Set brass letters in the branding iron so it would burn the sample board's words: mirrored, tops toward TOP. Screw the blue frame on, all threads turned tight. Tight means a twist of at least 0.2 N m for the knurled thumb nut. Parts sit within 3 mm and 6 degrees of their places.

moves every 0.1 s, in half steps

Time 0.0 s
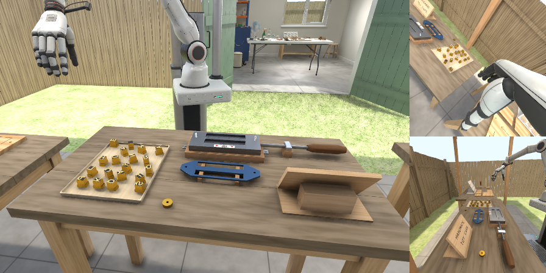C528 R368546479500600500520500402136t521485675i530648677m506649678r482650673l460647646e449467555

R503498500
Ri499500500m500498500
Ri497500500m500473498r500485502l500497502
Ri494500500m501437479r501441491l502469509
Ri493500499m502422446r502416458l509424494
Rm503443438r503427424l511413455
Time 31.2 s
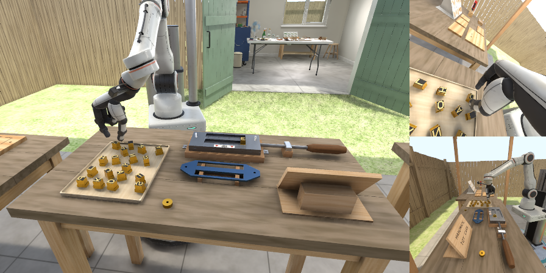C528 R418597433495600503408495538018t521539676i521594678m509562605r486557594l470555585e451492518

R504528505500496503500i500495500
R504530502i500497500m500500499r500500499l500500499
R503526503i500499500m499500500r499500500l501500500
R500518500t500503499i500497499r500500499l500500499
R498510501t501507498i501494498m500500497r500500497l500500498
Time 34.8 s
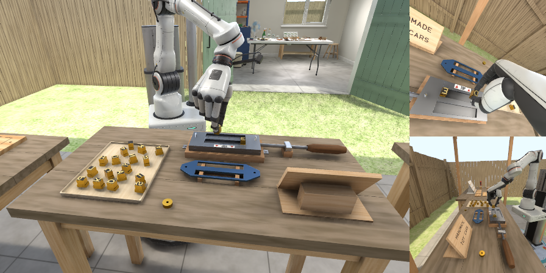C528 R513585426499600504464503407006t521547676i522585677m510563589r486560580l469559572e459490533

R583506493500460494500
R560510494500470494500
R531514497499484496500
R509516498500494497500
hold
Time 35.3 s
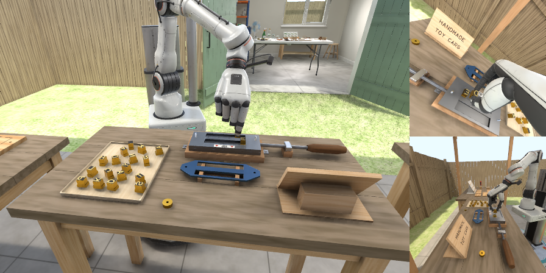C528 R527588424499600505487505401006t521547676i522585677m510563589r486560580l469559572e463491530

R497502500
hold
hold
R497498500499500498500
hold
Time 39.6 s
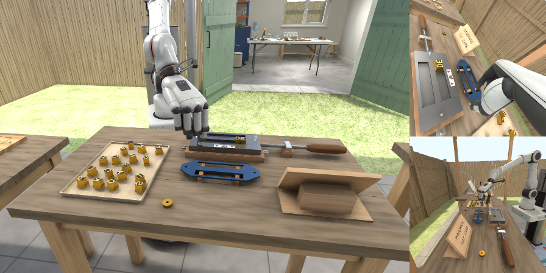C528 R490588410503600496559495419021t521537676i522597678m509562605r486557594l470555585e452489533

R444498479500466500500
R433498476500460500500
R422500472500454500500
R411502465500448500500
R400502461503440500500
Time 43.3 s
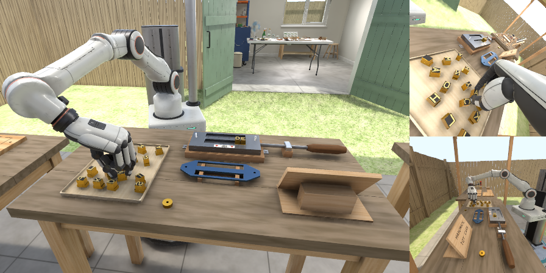C528 R436604388505600501598495519005t522549677i522589678m509562606r486557594l469556585e430526474

Rt501510496i502485496m500499495r500500496l501501496
R501496502t501511496i502488496m500500495r500500496l501501496
R501484502t501512497i502489497m500500495r500500496l501501496
R503470503m500500495r500500496
R504448505500502500500m500500496r500501496l500501497
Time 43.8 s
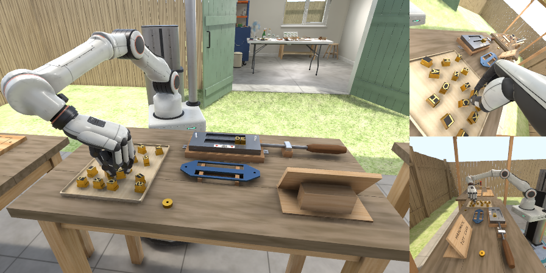C528 R436601388505600501598495519004t522549676i522586678m509562598r486557587l470557579e430525475

R511434507500508500500m500500496r500501496l500501497
R534442516500522500500m500500496r500501496l500501497
R557462528498536501500
R569476533500544503500m500500496r500501497l500501497
R578480537500550503500
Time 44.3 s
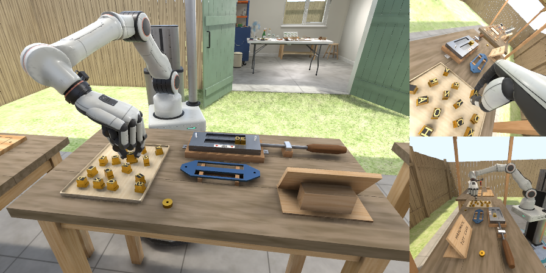C528 R447589392504600500600496495004t522549676i522586678m510562593r486558582l469558575e436510488

R586484540498556501500m500501497r499502498l500501497
R591486544497558503500
R595486545498562504500m500502498r499502498
R592486541498560501500
R581488537498552501500
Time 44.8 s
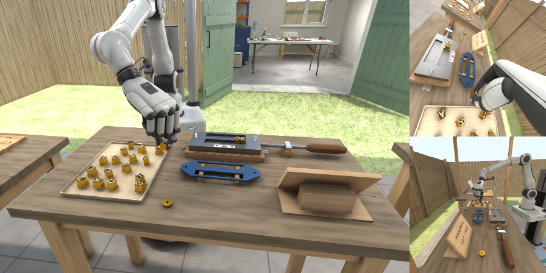C528 R470586403500600500582500443005t522549676i522586678m510564589r486560580l469559572e448493517

R569490533498546501500
R564492530498542501500
R559494526498538501500
R553498526500534500500
R549498524500532500500
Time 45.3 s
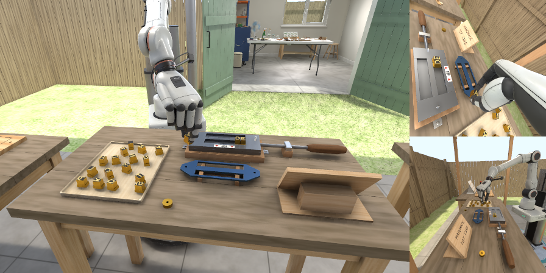C528 R487585410499600500555501416005t522549676i522586678m510564589r485560579l469559572e452489533

R548498523501532502500
R549496521501532502500
R548498520500532500500
R549498521500532500500
R546498521501532502500
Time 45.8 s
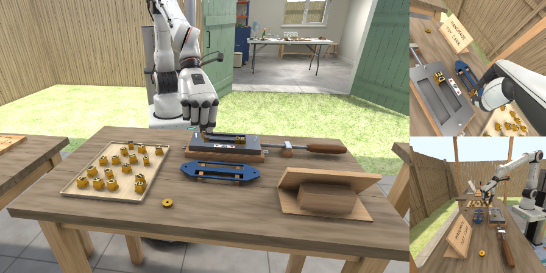C528 R501585416498600502527502404005t522549676i522586678m510564589r485560579l469559572e453489538

R549498521503532500500
R556498523503538500500
R562500527503542500500
R563502528503544500500
R557506525503540500500
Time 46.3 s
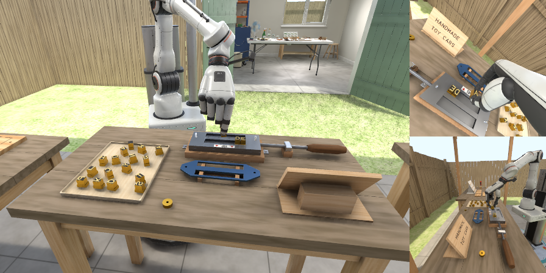C528 R517585423499600504491504400005t522549676i522586678m510564589r485560579l469559572e457489535

R544512518500530500500
R522518510500516500500
R504516505
hold
R497500500502498499500
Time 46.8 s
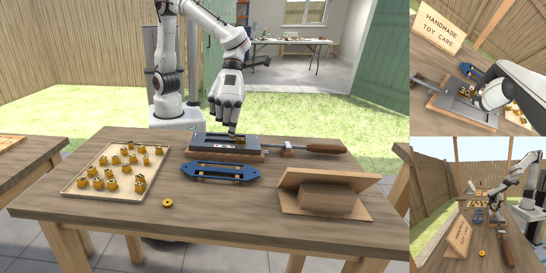C528 R523589425499600504477504403005t522549676i522586678m510564589r485560579l469559572e461490531

R497498500
hold
hold
hold
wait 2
R500514503500502500500
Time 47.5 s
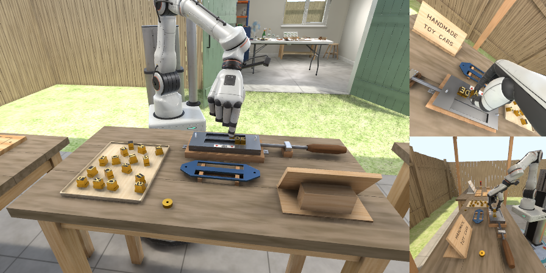C528 R523589425500600505478505403005t522549676i522586678m510564589r485560579l469559572e461490531

R501528502500504500500
R501526502500504500500
R499510498
R497500497
R496500495
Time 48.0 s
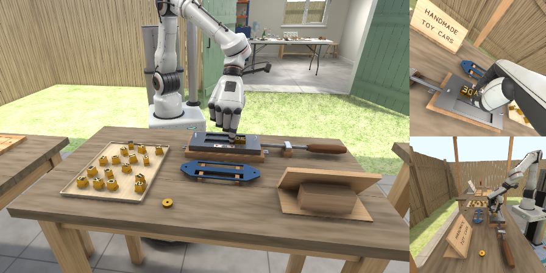C528 R523593425500600505475505403005t522549676i522586678m510564589r485560579l469559572e463491529

R497502500496500501500
R498504504488500502500
R501504507486500502500
R504504507486500502500
R501502504
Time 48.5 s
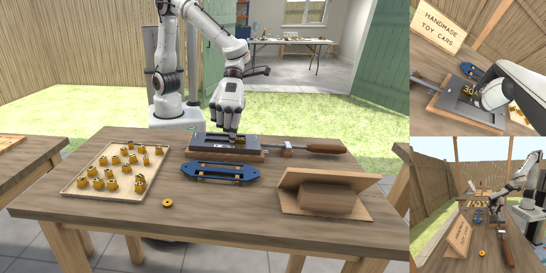C528 R524595425498600495476495403005t522549676i522586678m510564589r485560579l469559572e463490531

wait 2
R498498501
Rt501509498i501492498
Rt500503499i500497499
Rt500499500i500501500
Rt500498500i500501500
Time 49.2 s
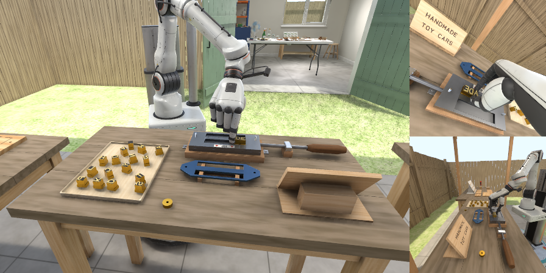C528 R524595425498600495475495403007t522548677i522587678m510564589r485560579l469559572e463490531

Rt500498500i500502500
Rt500498500i500502500
Rt500498500i500502500
Rt500497500m500498504r500499502l501498503
Ri499500500m500499506r500499505l500498504
R498488501t500498500m499498511r501496507l500497509
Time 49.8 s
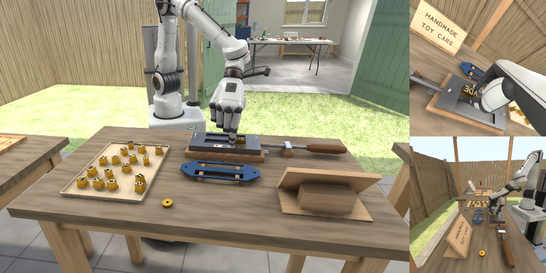C528 R524595425498600495475495403012t521544677i522590678m510563592r486559582l469558574e463490531

R493474501500498500500t500497500i499502500m499499509r501498508l500500506
R473464502500488500500t500493500i500506500m499500506r500500506l500499503
R447464502500476500500m500500503r499500506l501500502
R422474500499466498500m500500503r499500503l501500502
R408488502500460497500m500500503r500500503
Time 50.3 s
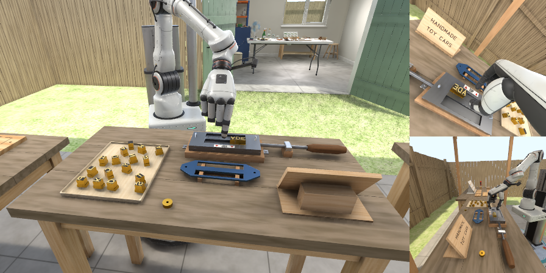C528 R514588425499600495492495400021t521537677i522596678m509562602r486557592l469556581e453489540

R413496502500464500500m500500503r500500502l500500502
R433498501500472500500
R449500501500476500500m500500502l500499502
R450500500500478500500
R449500501500478500500l501499501
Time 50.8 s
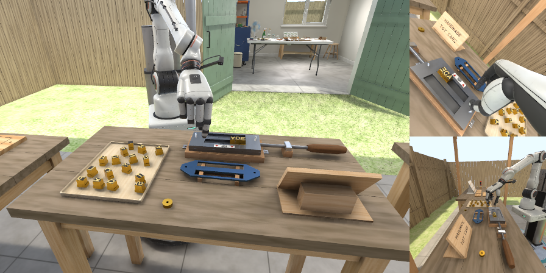C528 R498587425501600495517495402021t521536677i522597678m509561605r486557594l469556583e448489550

R450500503500478500500l501500501
R452498501500478500500
R453500500500478500500
R453500500500478500500
R453500500500480500500
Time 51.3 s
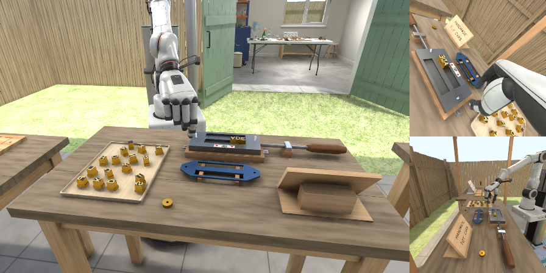C528 R483588425502600495539495408022t521536677i522597678m509562606r486557594l470556585e449489553

R448500500500476500500
R442500502500472500500
R438500500500472500500
R435500500500470500500
R422500500501464502500
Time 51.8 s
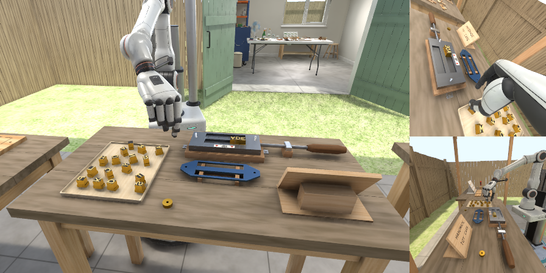C528 R468588425504600495561493421022t521536677i522597678m509562606r486557594l470556585e451489548

R408502499501458502500
R403506500501456502500
R409512500501458502500
R430522501503468503500
R457532502504480502500
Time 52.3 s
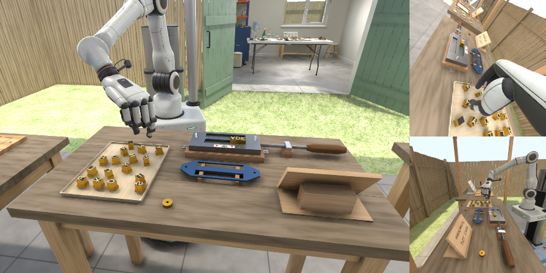C528 R445590425506600495585493447022t521536677i522597678m509562606r486557594l470556585e445490531

R480532501504490502500
R493524501
R498512501
R500504503
hold
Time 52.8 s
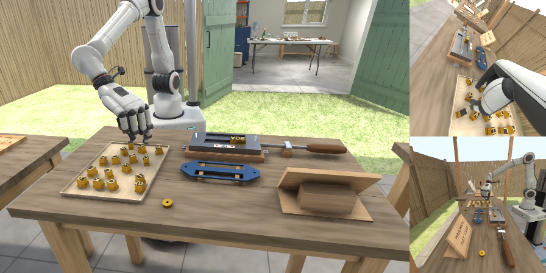C528 R442595425505600497587494451022t521536677i522597678m509562606r486557594l470556585e443491526

hold
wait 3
R501510502t500505500i499495500
R503522503498502501500
R503530503t500501500i500499500
R501530502t500505499i501495499m500500499r500500499l500500499
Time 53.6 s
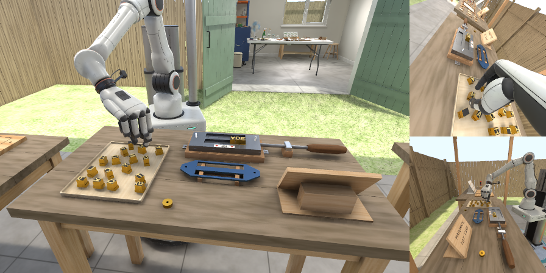C528 R442599425505600497587494450016t521540677i521593678m509562606r486557594l470556585e443491525

R500526500t500501500i500498500m499500500r501500500l501500500
R501518502t500503499i500495499m500500499r500500499
R500508503t500500501i500499500m500500501r500500501l500500501
Rt500503500i500495500
Ri500497500
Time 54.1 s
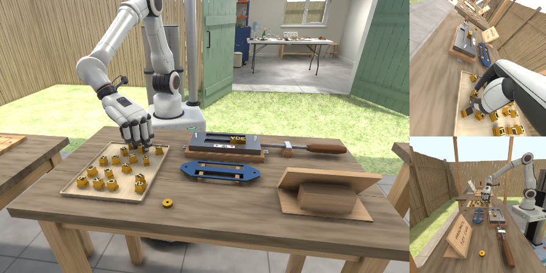C528 R442604426505600497587495450011t521543677i522589678m509561606r486557594l470556585e442491523

R500500500t500505500i500496500
R500500500t500504500i501495500
Rt499504500i500496500r500500499
Rt500502499i500498499m500500499
Rt500507498i500495498m500500497r500500497l501500498
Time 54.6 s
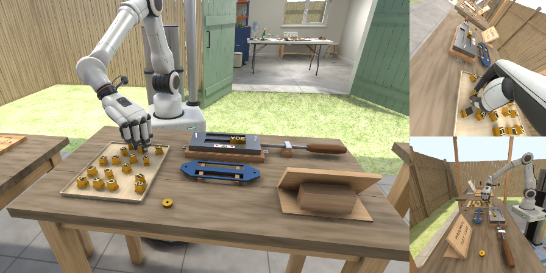C528 R442604425505600497587494450006t521546677i522585678m509562606r486557594l469556585e442491523

Rt501511496i501490496m500499495r500500496l501501496
R501496502t502512497i502489497m500499495r500500496
R501486502t502512497i502489497m500500495r500500496l501501496
R501470502m500500495r500500496l501501497
R501448502t501512497m500500496r500500496l501501497
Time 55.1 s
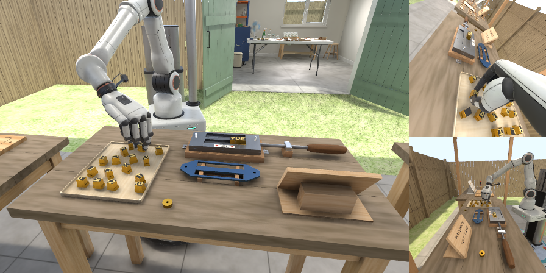C528 R443601425505600497587494450004t522548676i523585678m509562599r486557588l470557580e443491525

R507432502500504500500m500500496r500501496l500501497
R533428501501514502500m500500496r500501496l500500497
R559434502501526502500m500500496r500501496l500501497
R582458502501536502500m500500496r500501496l500501497
R595480501501542502500
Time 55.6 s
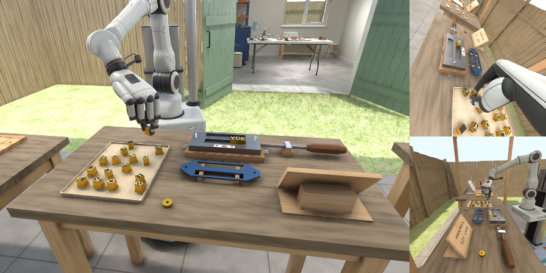C528 R454585425503600497576496436004t522548676i523585678m509562593r486558582l470559575e449489539

R592492501501540502500t501511497m500501497r499502498l500501497
R582496502501536502500
R575500502501534502500i501488496m500502498r499502499
R569500502501532502500
R564498501500528500500
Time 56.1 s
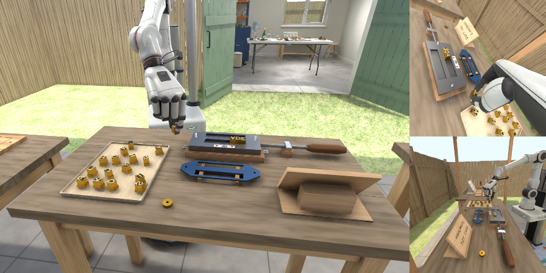C528 R476585426500600500550500414005t522548676i522585678m510564589r486560580l469560572e450489550

R562498500500528500500
R560498500500526500500
R561498501500526500500
R561498501500528500500
R560498500502528499500
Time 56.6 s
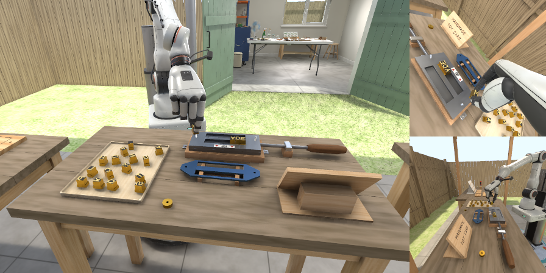C528 R493584426499600501527502404005t522548676i522585678m510564589r486560580l469560572e448489550

R560498500502528499500
R564500499503530500500
R577498498503534500500
R578502500503536500500
R568508500502530499500
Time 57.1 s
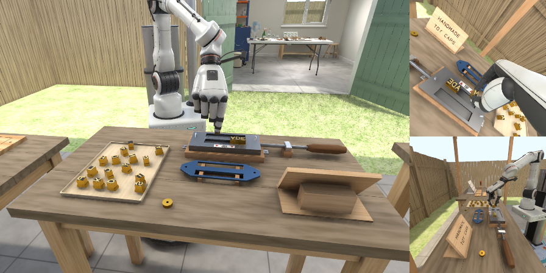C528 R512585426499600504497504400005t522548676i522585678m510564589r486560580l469560572e453489539

R547512500502522499500
R521516500
R506514500
hold
hold
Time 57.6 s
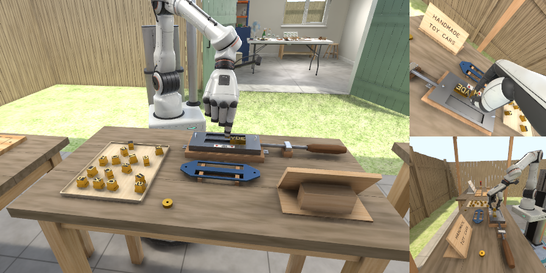C528 R519588426500600505487505401005t522548676i522585678m510564589r486560580l469560572e458489534

hold
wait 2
R496498501
hold
hold
R497498500500502500500
